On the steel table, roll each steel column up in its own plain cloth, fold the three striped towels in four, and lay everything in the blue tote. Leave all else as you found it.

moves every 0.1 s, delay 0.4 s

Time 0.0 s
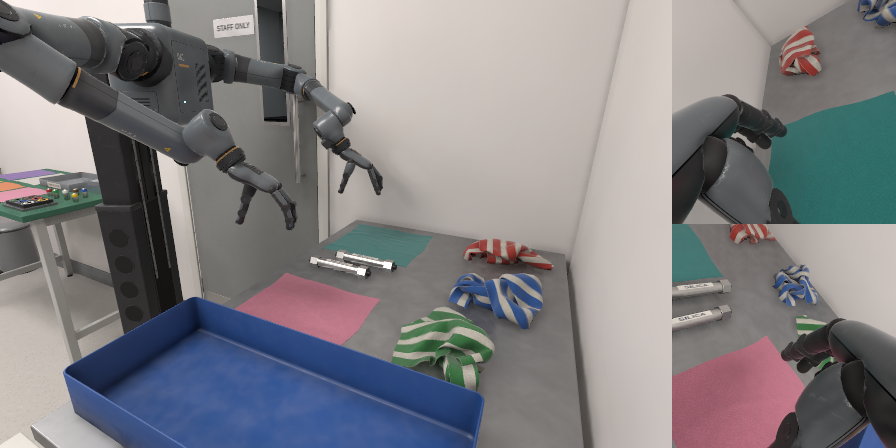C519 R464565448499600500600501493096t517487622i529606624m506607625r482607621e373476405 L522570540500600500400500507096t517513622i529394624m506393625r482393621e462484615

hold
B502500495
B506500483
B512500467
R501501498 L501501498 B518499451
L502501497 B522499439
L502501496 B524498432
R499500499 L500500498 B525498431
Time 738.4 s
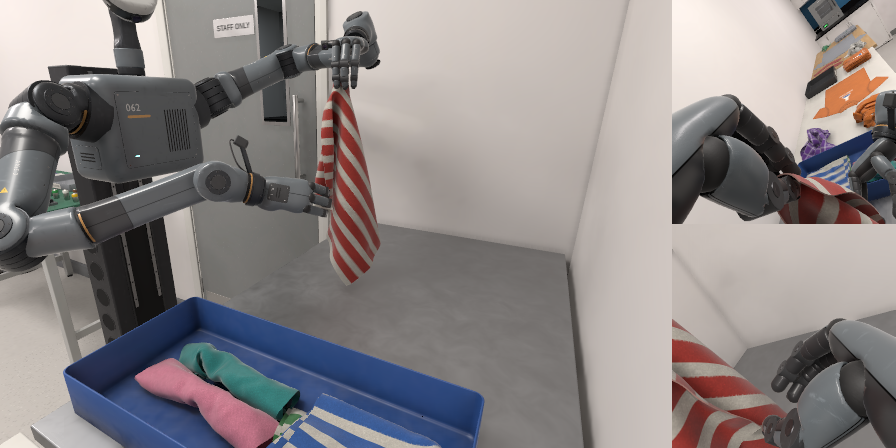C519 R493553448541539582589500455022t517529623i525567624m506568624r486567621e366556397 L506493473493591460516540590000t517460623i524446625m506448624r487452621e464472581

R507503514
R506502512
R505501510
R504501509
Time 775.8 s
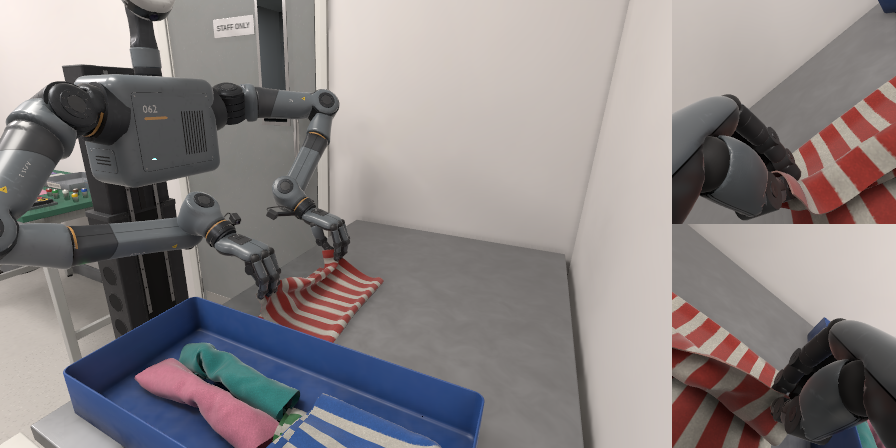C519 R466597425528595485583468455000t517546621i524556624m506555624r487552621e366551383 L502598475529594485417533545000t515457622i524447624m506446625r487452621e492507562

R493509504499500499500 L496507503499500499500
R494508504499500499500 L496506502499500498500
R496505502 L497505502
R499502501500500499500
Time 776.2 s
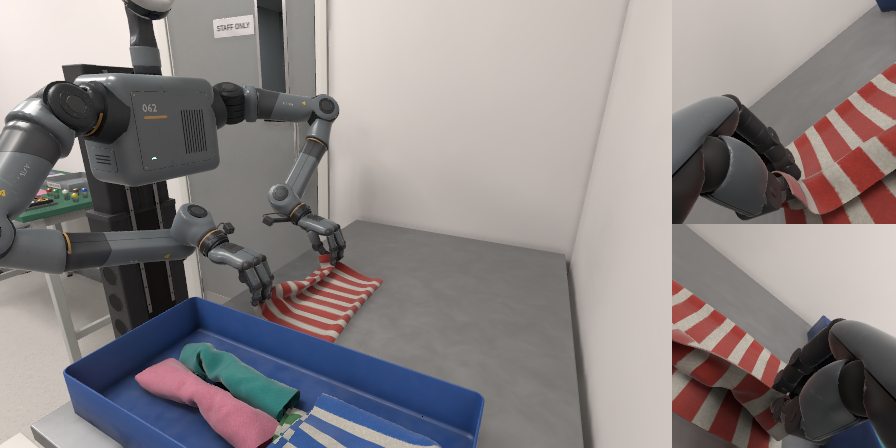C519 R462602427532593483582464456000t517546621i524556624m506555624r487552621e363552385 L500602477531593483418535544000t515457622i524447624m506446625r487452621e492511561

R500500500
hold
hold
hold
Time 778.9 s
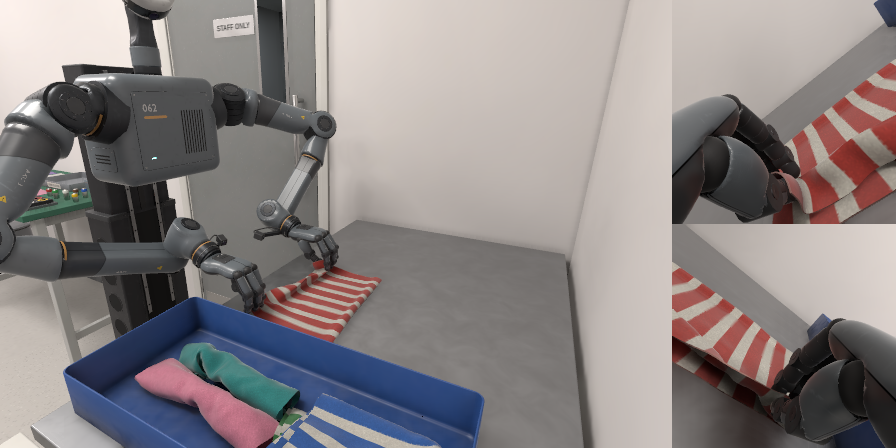C519 R457608430536591481581459457000t517546621i524556624m506555624r487552621e359555388 L496607479544587477424550541000t516460623i524444624m506444624r487445621e489523562

L497498502t500502500i500498500m500497500r500497500
L497498502t500505500i500495500m500495500r500494500
L498499502t500502500i500498500m500498500r500498500
L498499502t500505500i500495500m500495500r500495500
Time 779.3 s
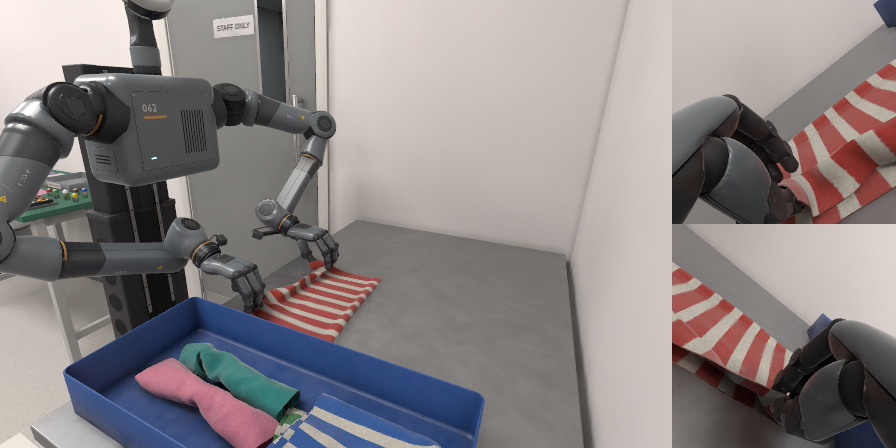C519 R457608430536591481581459457000t517546621i524556624m506555624r487552621e359554388 L495607480544587477423550541015t517469623i525438625m506438624r486438621e489523562

L497498502
L495499503
L495499503
L495499504
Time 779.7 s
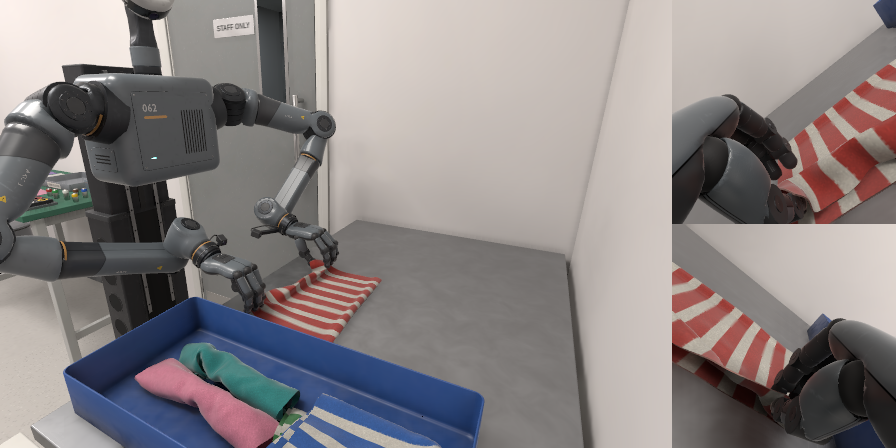C519 R457608430536591481581459457000t517546621i524556624m506555624r487552621e359554388 L493606481544587477424550541023t517473623i525433625m506433624r486433621e489523563

L494500504
L494500504e500500499
L494500503
L494499503
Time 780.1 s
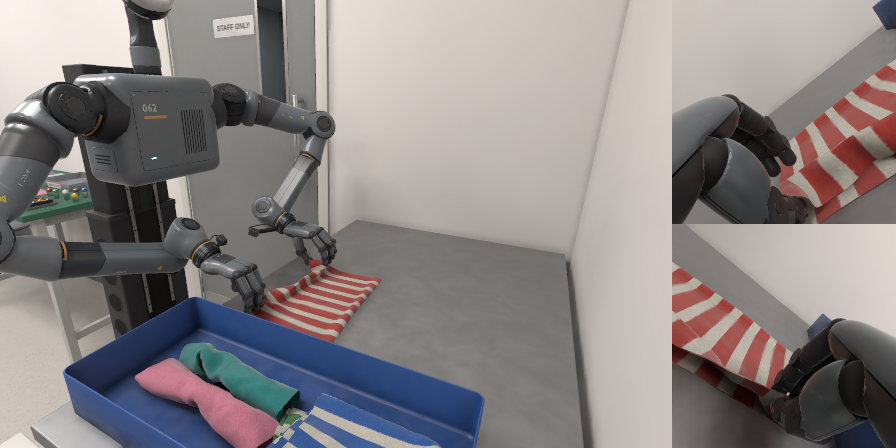C519 R457608430536591481581459457000t517546621i524556624m506555624r487552621e359554388 L491606482544587477424550541029t517476623i526430625m506430624r485430621e488523564

L494500504e496505506
L494500504e495506508
L495500504e495505508
R500500500 L497499502e497502505
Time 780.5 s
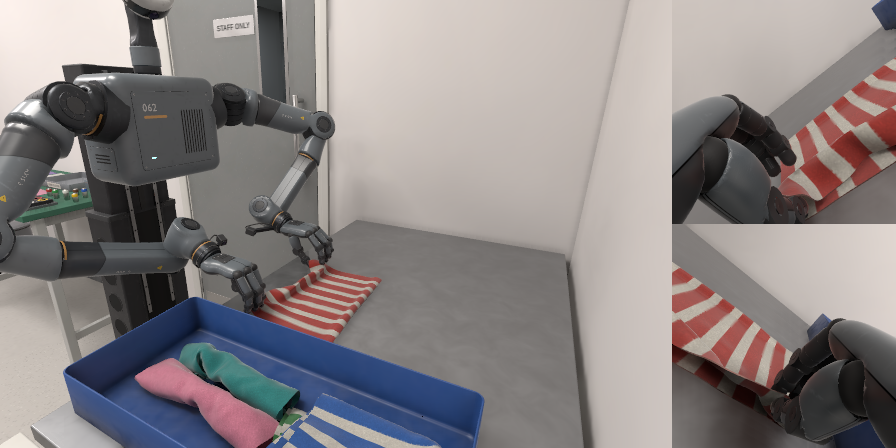C519 R457608430536591481581459457000t517546621i524556624m506555624r487552621e359554388 L489606484544587476424550541029t517476623i526430625m506430624r485430621e488523565

hold
hold
hold
Rt502510496i499491497 L498500501
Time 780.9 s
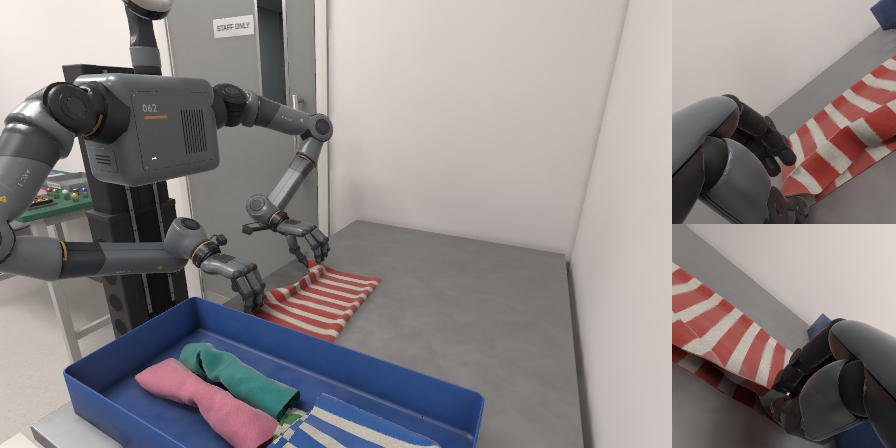C519 R457608430536591481581459457000t517546621i524556624m506555624r487552621e359554388 L487606485544587477424550541029t517476623i526430625m506430624r485430621e486525568

R499499501t501502499i500496498m500500499r500503500 L495500503
R498499501t500492502i500502500m500503500r499507500 L494500503
R498500501t500489503i500504501m500504501 L495500503
R498500501t500486503i501506501m500506501r499507500 L495500503
R498499501t500492502i500504501m500504501r500504500 L495500503
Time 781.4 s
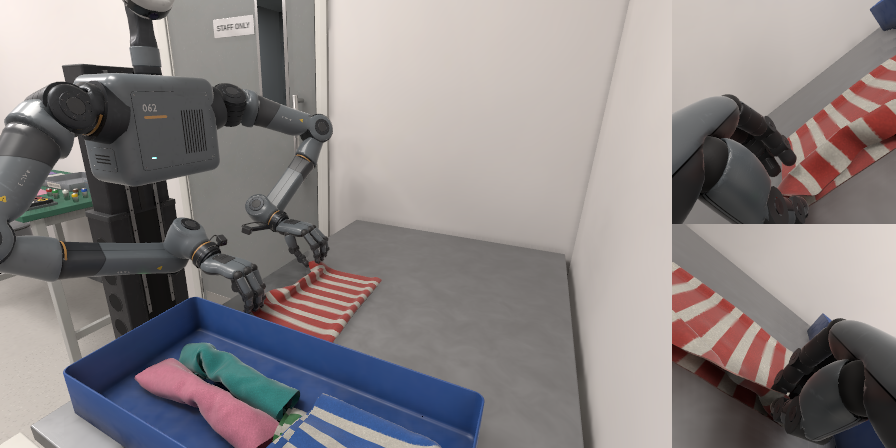C519 R457608430536591481581459457000t517545621i524556624m506555624r487552621e359554388 L486606485544587477424550541029t517476623i526430625m506430624r485430621e486525568

R497499501t500494500i500504500m500505500r500505500 L496500502
R497499501t500499500i500501500m500501500r500502500 L497499502
R497499502t500496500i500504500m500504500r500504500 L497499502
R497499502t500499500i500502500m500501500r500501500 L497499502
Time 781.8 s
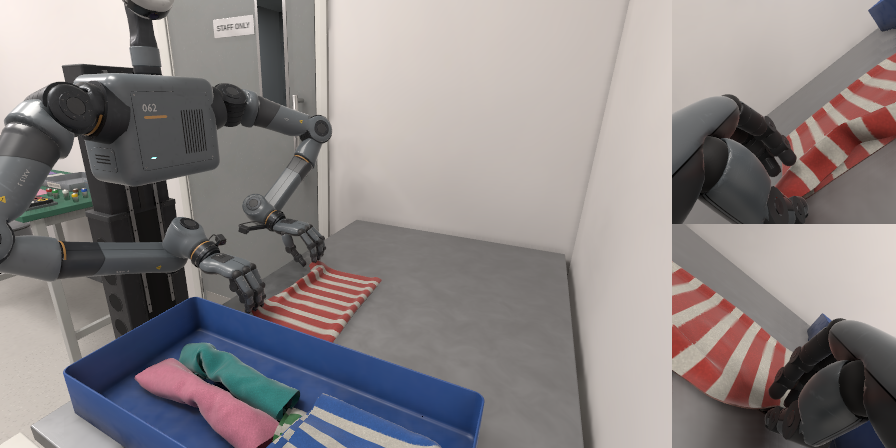C519 R457608430536591481581459457010t517534624i525561625m506560624r486560621e359555388 L484606487544587476424550541029t517476623i526430625m506430624r485430621e485526568

R497499502t500495500i500505500m500505500r500505500e501499498 L496499502
R497499501t500499500i500501500m500501500r500501500 L496498502
R497499501t500495500i500505500m500505500r500505500 L497498501
R497498502 L498498501500501500500
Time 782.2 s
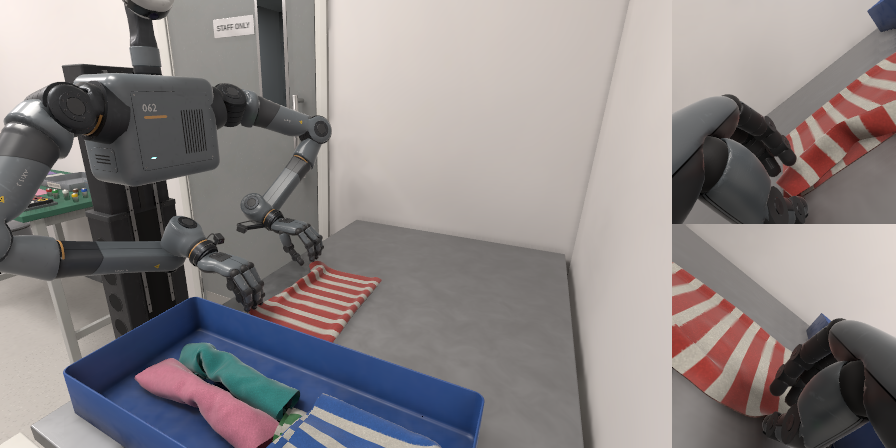C519 R455608431536591481581459457018t517530624i525564625m506564625r486564621e358554388 L482605487544587477424550541029t517476623i526430625m506430624r485430621e485526569

R496494503501499500500 L498495501501502501500
R496490503501498501500 L499492501501502502500
R496488502500497502500 L500491500501503502500
R496487502500497501500 L501491500502503503500
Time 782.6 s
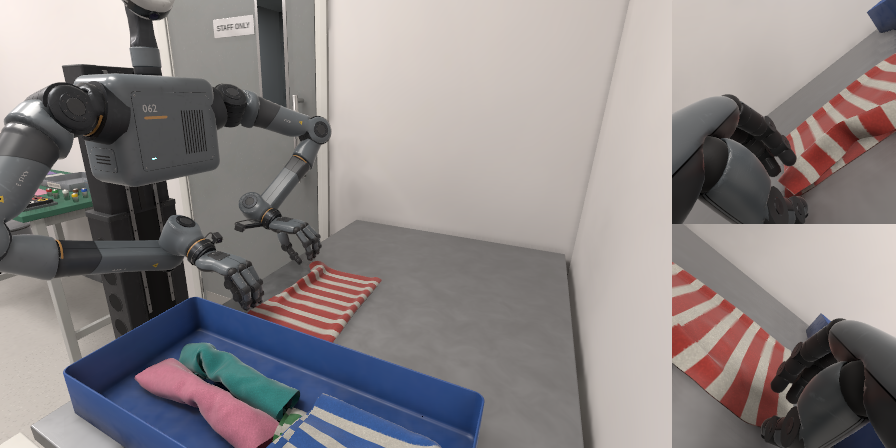C519 R454607432536591481581459457025t517526624i525568625m506568625r486568621e358554387 L481605488544587476424550541029t517476623i526430625m506430624r485430621e485527570

R496488503501497501500 L501491500502503503500
R496489503501497501500 L500491500501503502500
R498493502500498501500 L500494500501502501500
hold
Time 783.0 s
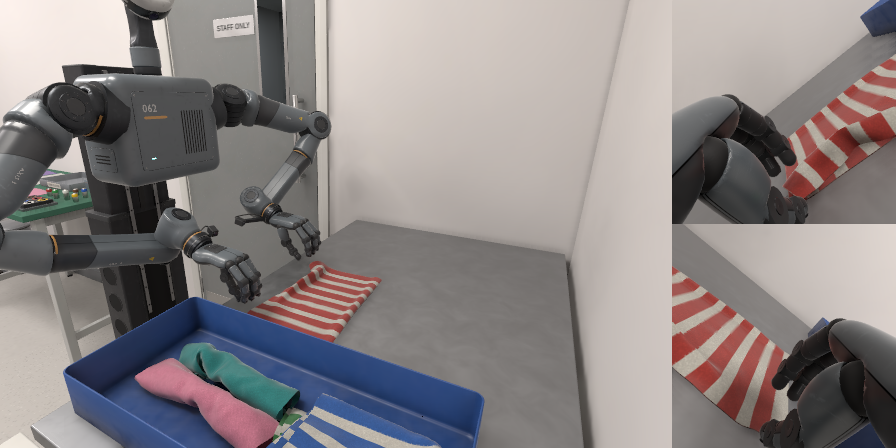C519 R452603433535592483583461460030t516524624i526570625m506570625r485570621e356552386 L480601488541588476424547545029t517476623i526430625m506430624r485430621e485523572

hold
hold
hold
R507501498502500504500 L507500494502498505500t500502500i500498500m500499500r500499500
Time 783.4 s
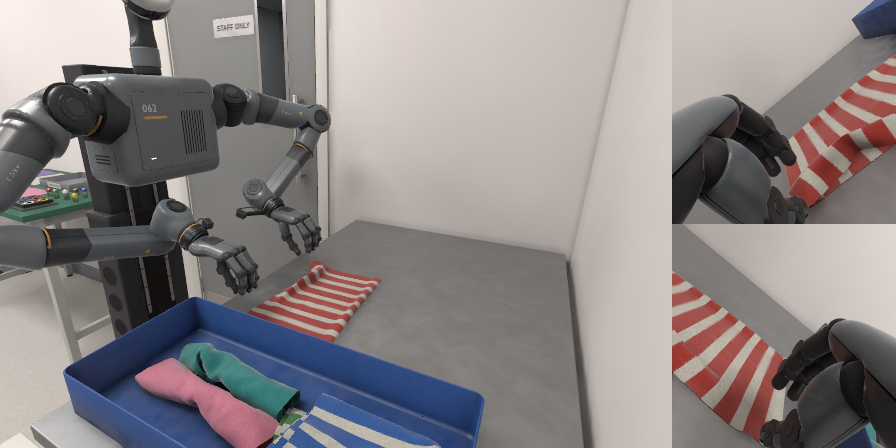C519 R451599434534593484584462462030t516524624i526570625m506570625r485570621e355550384 L480599488537590477424544548029t517476623i526430625m506430624r485430621e484518574

R513503496504501508500t500501500i500499500m500499500r500499500e515500497 L513500489505496510500t500503500i500497500m500497500r500498500
R516504496505501509500 L515499486507496512500r500498500
R515505496505501509500 L514500487507496513500t500503500i500498500m500497500r500497500
R512505497504501509500i500499500 L512500489507495513500i500498500
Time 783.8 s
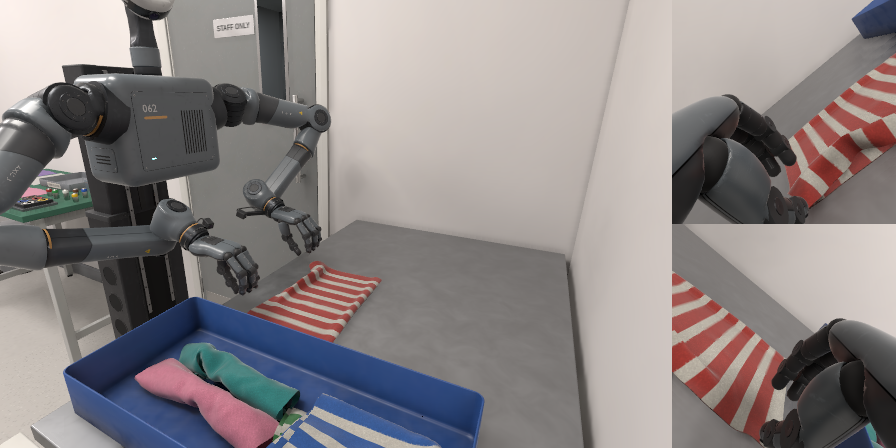C519 R451600434533593484585463462030t516524624i526570625m506570625r485570621e355550384 L481599488537590477424543548029t517476623i526430625m506430624r485430621e484518574

R510505497504501509500t500501500m500499500r500499500 L510499491507495512500t500503500i500498500m500498500r500497500
R508506498504501509500 L508500493507496512500i500498500
R507507498504501508500 L507502495506496511500
R505507498502501505500 L505504497504497506500
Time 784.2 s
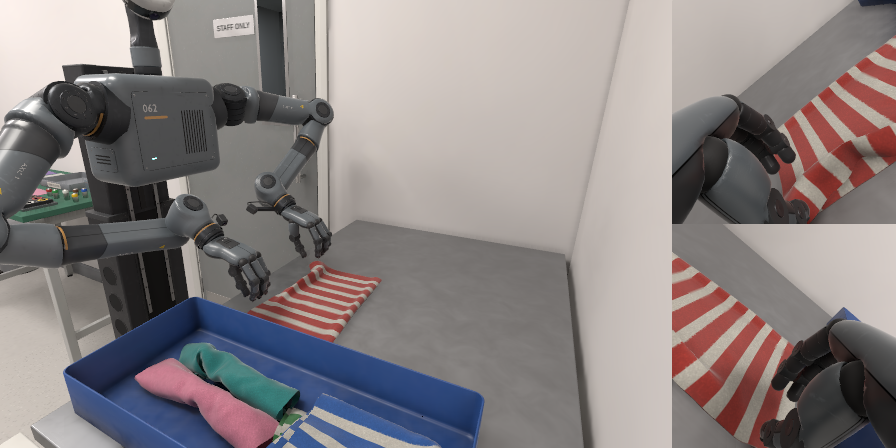C519 R458602432519598491588479458028t517525624i526569625m506569625r485569621e363551384 L487599483518598490413521545036t517480623i526427625m506426624r485426621e487513571

R503507498501500502500 L503506498
R501508499 L501510499500500500500
R501509499 L501514499e502506493
R501510500 L501516500
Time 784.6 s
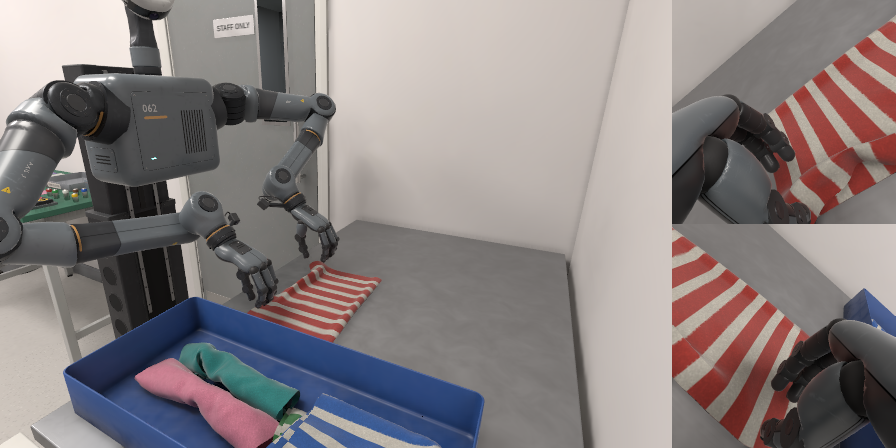C519 R461605431508600496589491456026t517525624i525568625m506568625r486568621e367551384 L490600481504600498409504541040t517481623i526425625m506425624r485425621e489510568

R501509500 L501516500
R500505500e502499499 L500511500
R500502500 L500504500
hold
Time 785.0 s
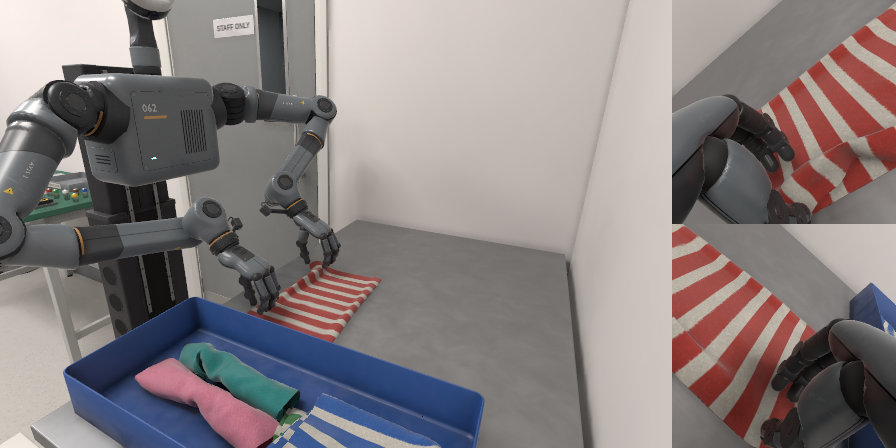C519 R461609431507600497589492456026t517525624i525568625m506568625r486568621e368552385 L490606480504600499409504541040t517482623i526425625m506425624r485425621e490513565

hold
R499501500t500499500m500501500r500501500
R499502500i500501500
R499503501
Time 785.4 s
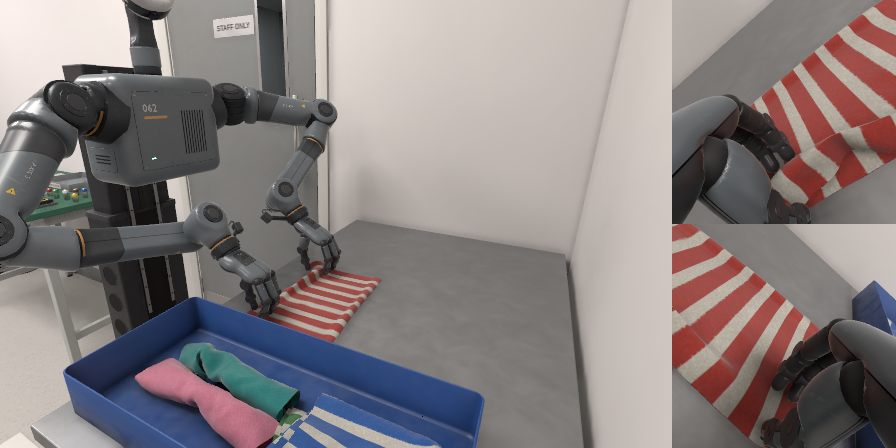C519 R461610431507600497589492456026t517525624i525568625m506568625r486568621e368552385 L490609480504600499409504541040t517482623i526425625m506425624r485425621e490515565

R499503501t500498500m500501500r500502500
R498504501i500501500m500501500
R498505500r500501500
Rt501496500
hold
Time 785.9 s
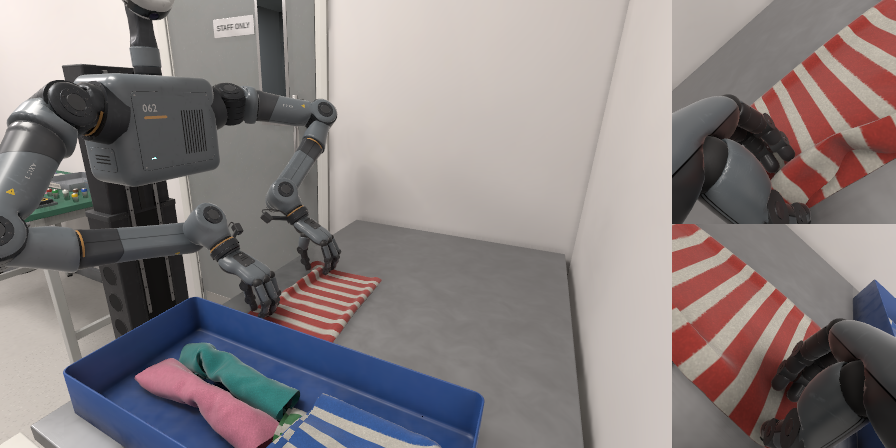C519 R461611431507600497589492456027t516525624i526569625m506569625r485569621e368552385 L490609480504600499409504541040t517482623i526425625m506425624r485425621e490515565

Rt501495501
Rt501494501
Rt500496501i500499500r500498500 Lt500498500i500502500m500502500r500502500
Rt500501500i500496499m500499500r501493500 Lt500495500i500503500m500501500
R500504500t501506499i500494499m500497499 Lt500498500m500502500
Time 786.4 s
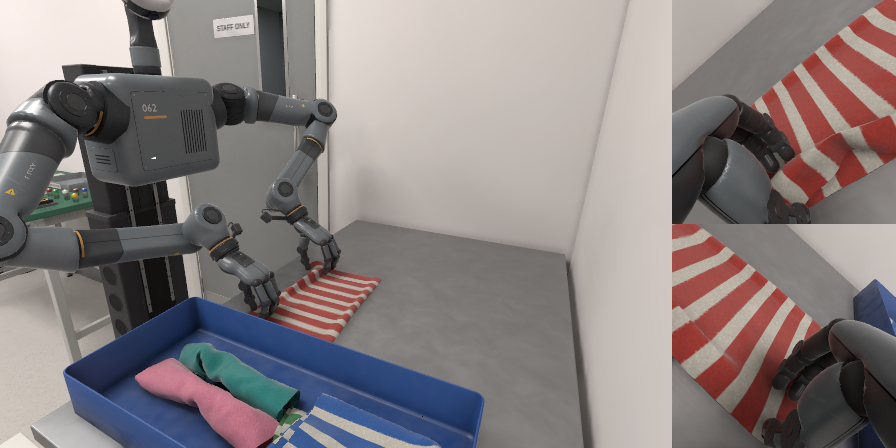C519 R461611431507600497589492456027t517526623i526570625m506570625r485570621e368552385 L490609480504600498409504541040t517482623i526425625m506425624r485425621e490515565

Rt500499501i500498500m500498500r500499500 Lt500498500i500502500r500503500
R501504499t501500500i500499500m500499500r500498500 L501500499t501492499i500505499m500503499r500504500
R502503499t501506499i500496499m500498500r500498500 Lt500497500i500503500m500504500
R502504498t501514496i499491497m500495498r500496500 Lt500497500i500503500m500501500r500505500
Rt502517495i499490497m500494498 L501500500t499502501m500501501r500502500
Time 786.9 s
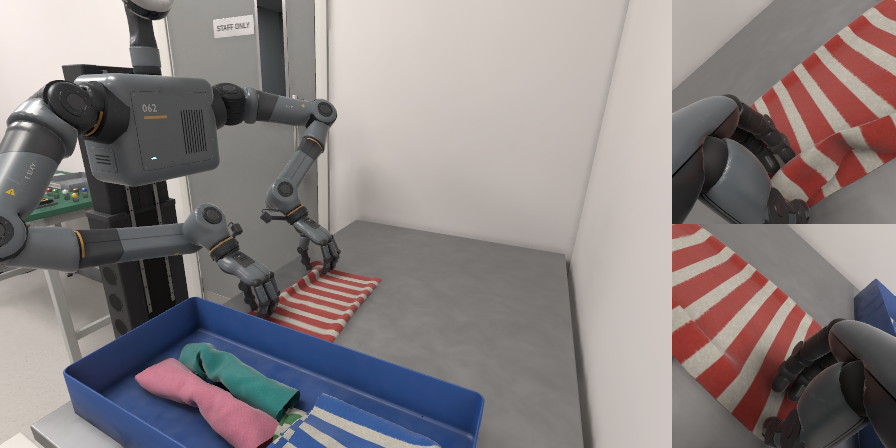C519 R461611431507600497590492456021t517529622i525566624m506568624r486564621e368552385 L490609480504600498409504541035t517478623i526428625m506427624r485426621e490515565

R501502499i499492498r500498500 Lt500498500i500504500m500504500r500504500
R501501500t501508498m500496500r500498500 Lt500497500
R502501499i500494499r500498500 L500500500t500496500i500505500m500505500r500504500
Rt501508498m500497500r500498500 Lt500497500m500504500
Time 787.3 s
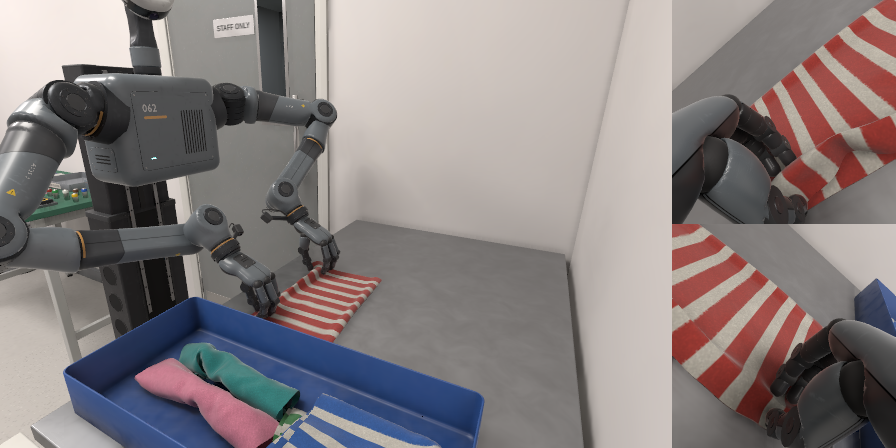C519 R461612431507600497589492456008t518538620i525560623m506565623r486562621e368552385 L490609480504600498409504541027t517474623i525431625m506430624r485431621e490515565

R502501499t501509497i499493498m500497499r500497500 Lt500497500i500504500m500505500r500504500
Ri499492498m500496500r500497500 L501500499t500497500
R501501499t501510497r500497500 Lt500497500i500504500m500505500r500504500
R501501499 Lt500496500
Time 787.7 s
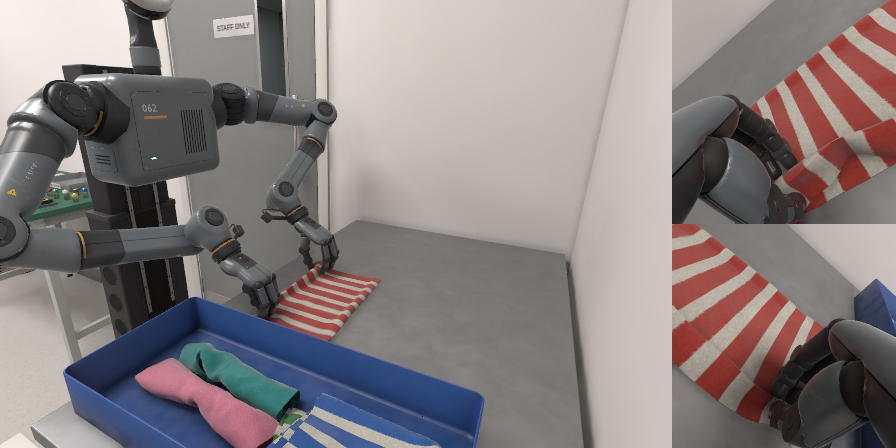C519 R462612431507600497589492456001t518541620i525558623m506561623r486560621e368553385 L491609480504600498409504541020t517472623i525436625m506434625r486435621e490514565

R502502499t501511496i499491497m500497499r500497500 Li500504500m500504500r500504500
R502502499t501512496i499490497m500496499 Lt500496500
Lt500496500i500505500m500505500r500505500
R501502499r500498500 Lt500496500i500505500m500505500r500505500
